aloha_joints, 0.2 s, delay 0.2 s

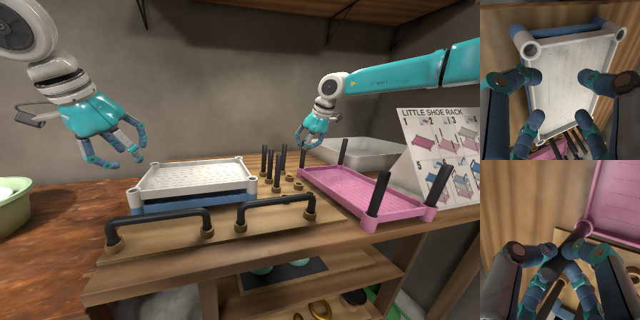R joints 64 67 -61 71 -101 62 65, 619 -468 130, 41 -2 -91, -63 72 -30, 13, tips 0 -13 122, 12 0 122, 0 14 122, -15 0 122. L joints 90 44 -82 98 -107 59 115, 553 72 180, 42 -26 -87, 76 62 18, 50, tips 0 32 123, 32 0 123, 0 -32 123, -32 0 123. Torso joints 407. Base. Head -21 20. Camera 164 -33 280, 88 -34 -34, -36 -93 0
[1.567, 0.773, -1.432, 1.705, -1.872, 1.025, 2.012, 0.40, 0.000, 0.032, 0.123, 0.032, 0.000, 0.123, 0.000, -0.032, 0.123, -0.032, 0.000, 0.123, 1.110, 1.177, -1.066, 1.248, -1.768, 1.090, 1.140, 0.10, 0.000, -0.013, 0.122, 0.012, 0.000, 0.122, 0.000, 0.014, 0.122, -0.015, 0.000, 0.122, 0.407, 0.000, 0.000, 0.000, -0.367, 0.343]

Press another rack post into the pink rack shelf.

[1.567, 0.774, -1.432, 1.706, -1.872, 1.025, 2.012, 0.40, 0.000, 0.032, 0.123, 0.032, 0.000, 0.122, 0.000, -0.032, 0.123, -0.032, 0.000, 0.123, 1.112, 1.180, -1.065, 1.249, -1.764, 1.097, 1.137, 0.00, 0.000, 0.004, 0.112, -0.014, 0.001, 0.104, -0.001, -0.012, 0.104, 0.011, 0.001, 0.106, 0.407, 0.000, 0.000, 0.000, -0.365, 0.343]
